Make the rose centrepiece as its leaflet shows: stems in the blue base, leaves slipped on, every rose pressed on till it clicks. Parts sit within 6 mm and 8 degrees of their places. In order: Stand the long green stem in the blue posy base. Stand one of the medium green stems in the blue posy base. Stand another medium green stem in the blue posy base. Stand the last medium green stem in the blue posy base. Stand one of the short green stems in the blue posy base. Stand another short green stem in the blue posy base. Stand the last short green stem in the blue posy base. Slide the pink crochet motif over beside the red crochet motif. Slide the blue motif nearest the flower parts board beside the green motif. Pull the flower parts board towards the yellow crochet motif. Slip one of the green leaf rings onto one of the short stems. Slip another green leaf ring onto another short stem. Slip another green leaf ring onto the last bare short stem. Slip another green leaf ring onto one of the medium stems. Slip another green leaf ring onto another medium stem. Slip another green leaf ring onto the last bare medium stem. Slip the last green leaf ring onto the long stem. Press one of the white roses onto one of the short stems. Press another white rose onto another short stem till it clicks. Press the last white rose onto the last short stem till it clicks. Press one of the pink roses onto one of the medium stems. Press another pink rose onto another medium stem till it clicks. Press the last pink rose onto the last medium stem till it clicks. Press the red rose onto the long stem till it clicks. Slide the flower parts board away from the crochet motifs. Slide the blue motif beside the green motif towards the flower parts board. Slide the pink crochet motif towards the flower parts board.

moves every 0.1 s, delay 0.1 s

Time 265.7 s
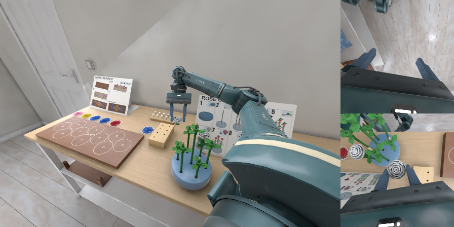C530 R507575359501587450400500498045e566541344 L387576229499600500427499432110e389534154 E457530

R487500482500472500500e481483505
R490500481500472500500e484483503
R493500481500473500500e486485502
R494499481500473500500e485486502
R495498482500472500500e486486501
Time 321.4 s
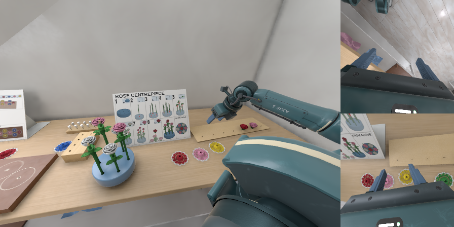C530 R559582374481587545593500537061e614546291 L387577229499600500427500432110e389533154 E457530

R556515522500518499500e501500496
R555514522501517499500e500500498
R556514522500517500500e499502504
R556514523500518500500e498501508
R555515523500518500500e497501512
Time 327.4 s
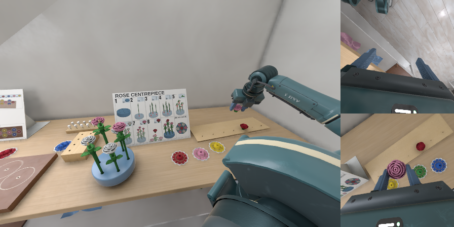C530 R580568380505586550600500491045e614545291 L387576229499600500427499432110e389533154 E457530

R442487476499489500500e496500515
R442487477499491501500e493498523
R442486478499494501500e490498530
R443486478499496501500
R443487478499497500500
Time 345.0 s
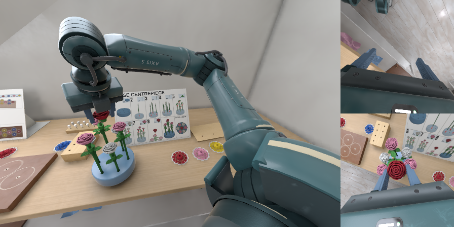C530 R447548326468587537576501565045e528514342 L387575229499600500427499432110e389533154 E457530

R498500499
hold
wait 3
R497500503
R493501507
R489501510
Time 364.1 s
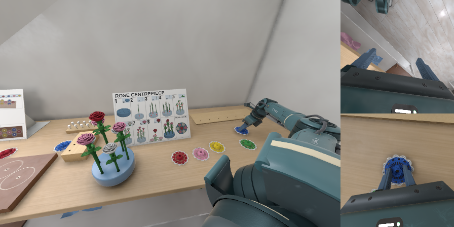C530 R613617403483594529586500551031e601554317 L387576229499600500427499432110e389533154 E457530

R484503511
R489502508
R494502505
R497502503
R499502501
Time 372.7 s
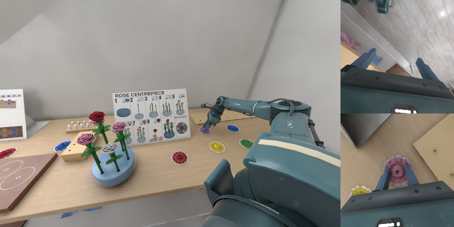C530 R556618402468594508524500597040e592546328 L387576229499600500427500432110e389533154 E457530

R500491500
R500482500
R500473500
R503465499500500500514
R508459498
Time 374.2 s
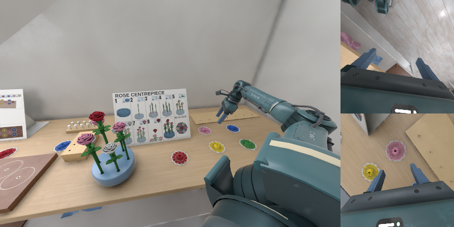C530 R573595398468594508524500597070e600550319 L387576229499600500427500432110e389533154 E457530

hold
hold
hold
hold
hold
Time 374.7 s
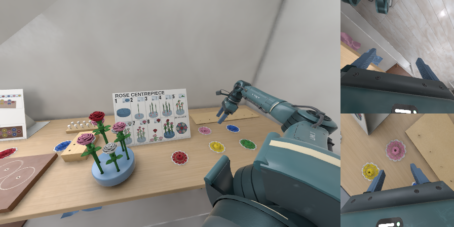C530 R573595398468594508524500597070e600550319 L387576229499600500427500432110e389533154 E457530

hold
hold
hold
hold
hold
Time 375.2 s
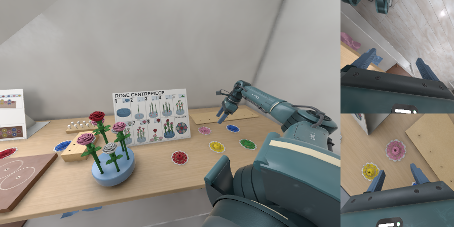C530 R573595398468594508524500597070e600550319 L387576229499600500427500432110e389533154 E457530

done
